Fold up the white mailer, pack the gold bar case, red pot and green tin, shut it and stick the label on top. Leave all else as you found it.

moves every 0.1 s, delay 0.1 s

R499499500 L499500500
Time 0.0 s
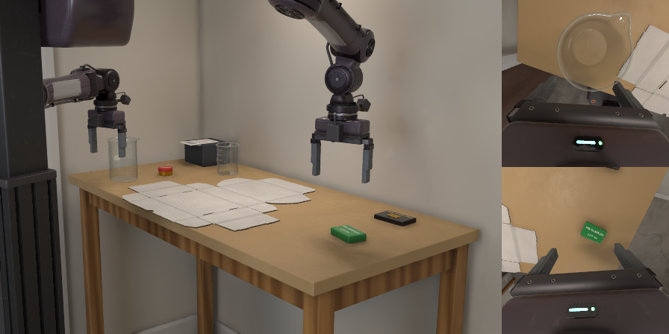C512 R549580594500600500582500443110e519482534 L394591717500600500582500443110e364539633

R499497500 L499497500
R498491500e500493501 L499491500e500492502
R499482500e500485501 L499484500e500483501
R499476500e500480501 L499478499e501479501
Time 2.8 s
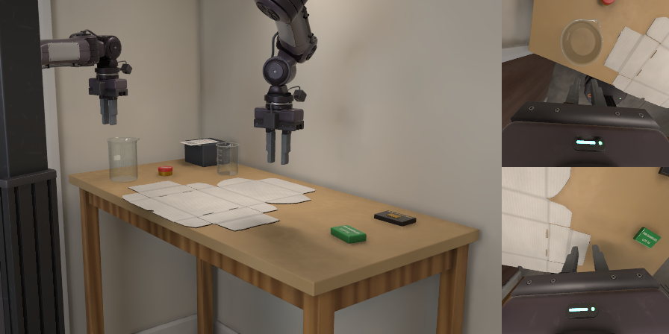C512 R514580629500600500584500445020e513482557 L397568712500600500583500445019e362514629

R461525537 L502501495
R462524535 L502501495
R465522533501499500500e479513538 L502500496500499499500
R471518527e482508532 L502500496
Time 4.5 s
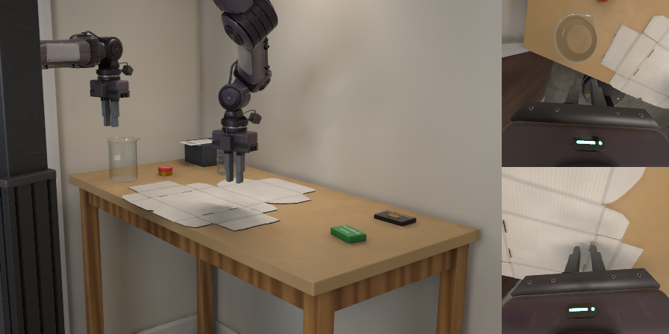C512 R490596652500600500584500446020e498495583 L399569710501600500584499446019e362514627

B504501491
B510503475
B517505458
B523506445
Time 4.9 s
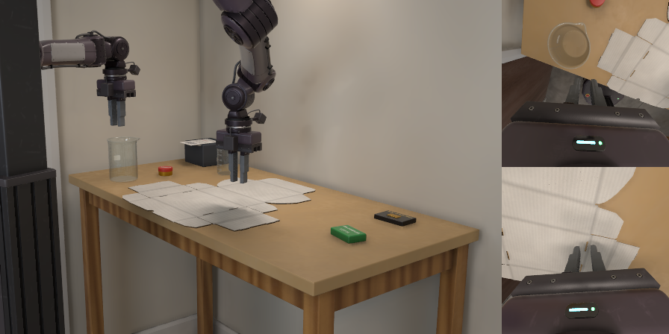C512 R495596649500600500580500440020e499495580 L409568712501600500580499441019e366514634

B526507437
B527507436
B525506440
B521505449
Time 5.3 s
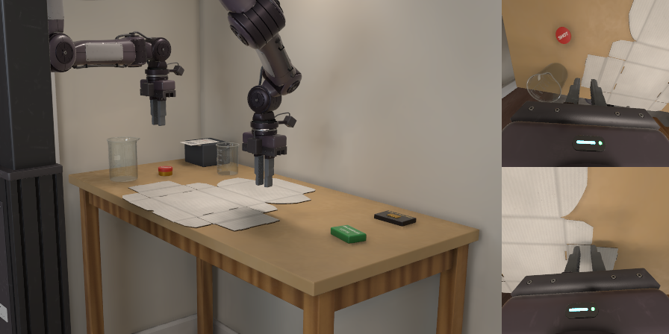C512 R510596642500600500569500428020e501495574 L436569719500600500569499428019e378514646

B514504462
B508502479
hold
hold
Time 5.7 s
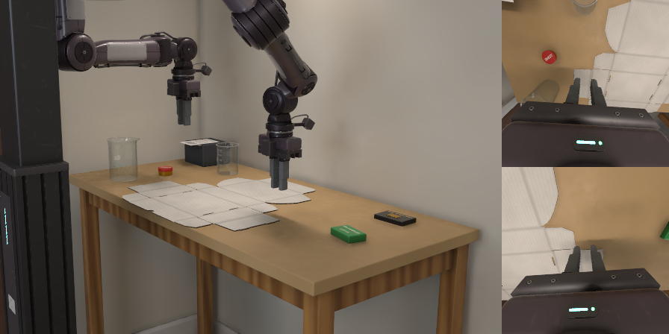C512 R517596635500600500562500421020e502495567 L451569719500600500562500421019e388514654

hold
L500499500
hold
hold
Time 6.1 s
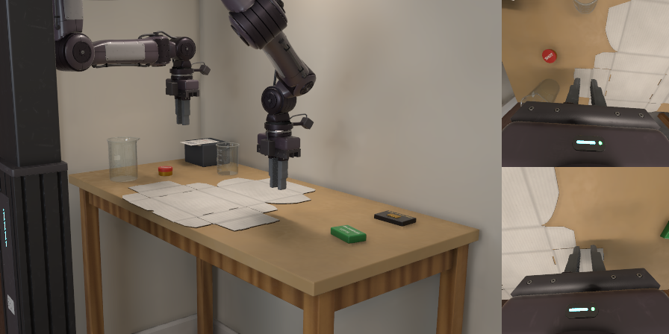C512 R517596635500600500562500422020e502495567 L450569719501600500562499422019e388514654

hold
hold
hold
R499503499 L499509499
